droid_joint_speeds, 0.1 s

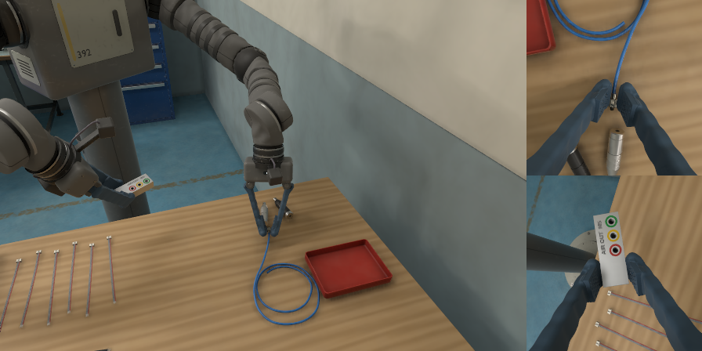R joints 83 67 -91 110 -85 81 -67, 438 -220 959, -14 57 -81, 96 -11 -24, 27. L joints 65 9 -67 65 -149 94 146, 661 -20 843, 19 -21 -96, -82 -57 -4, 7. Camera 989 -478 1397, -49 65 -59, 79 61 1

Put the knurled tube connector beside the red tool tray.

[0.00, 0.00, 0.00, 0.00, 0.00, 0.00, -0.01, 1.00, 0.27, 0.03, -0.42, -0.26, 0.53, -0.42, -0.81, 0.94]
